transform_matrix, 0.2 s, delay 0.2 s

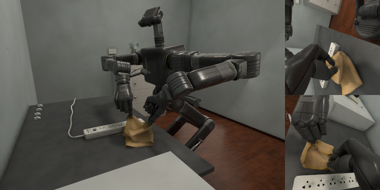R 403 317 838, -11 6 -99, 42 91 1, 0, tips 15 40 125, 16 53 126, 6 45 63, -10 43 56, -22 42 51. L 349 393 827, 45 -20 -87, 38 93 -2, 0, tips 15 -39 124, 17 -53 125, 7 -45 62, -11 -43 56, -22 -42 51. Camera 676 952 1118, -45 -85 -26, -89 46 0
right matrix: -0.899 0.423 -0.111 0.403 0.419 0.906 0.063 0.317 0.127 0.011 -0.992 0.838; gripper: 0.000; thumb: 0.015 0.040 0.125; index: 0.016 0.053 0.126; middle: 0.006 0.045 0.063; ring: -0.010 0.043 0.056; little: -0.022 0.042 0.051
left matrix: -0.809 0.377 0.451 0.349 0.319 0.926 -0.203 0.393 -0.494 -0.020 -0.869 0.827; gripper: 0.000; thumb: 0.015 -0.039 0.124; index: 0.017 -0.053 0.125; middle: 0.007 -0.045 0.062; ring: -0.011 -0.043 0.056; little: -0.022 -0.042 0.051

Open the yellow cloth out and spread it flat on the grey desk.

right matrix: -0.868 0.489 -0.088 0.396 0.488 0.872 0.029 0.299 0.091 -0.018 -0.996 0.919; thumb: 0.019 0.073 0.110; index: 0.023 0.021 0.109; middle: 0.006 0.044 0.064; little: -0.021 0.041 0.052
left matrix: -0.843 0.347 0.411 0.357 0.302 0.938 -0.171 0.430 -0.444 -0.020 -0.896 0.901; thumb: 0.018 -0.066 0.111; index: 0.021 -0.026 0.111; middle: 0.007 -0.045 0.063; ring: -0.011 -0.042 0.056; little: -0.021 -0.042 0.051
